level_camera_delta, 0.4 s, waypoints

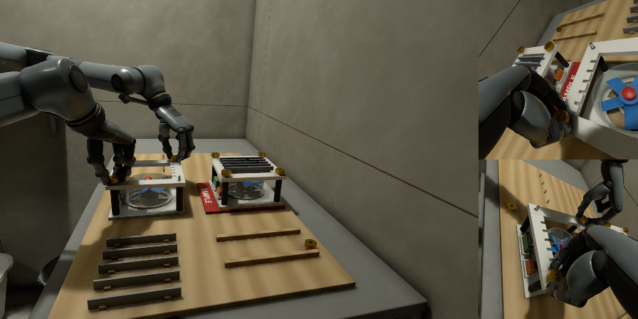R -260 237 561, 1 100 -2, 40 1 92, 15, tips 16 31 123, 25 64 124, 6 62 124, -13 42 57. L -162 238 737, -1 100 3, -92 -2 40, 15, tips 17 -31 123, 25 -63 124, 6 -62 124, -14 -42 57. Base. Camera 1171, 2 31 95, 100 -7 0

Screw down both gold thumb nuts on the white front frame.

R500500502501585498486t501506499i500497499m500498499r500501500 L500500500499585501486t500495499i500503500m500503499r500500500 B500500500
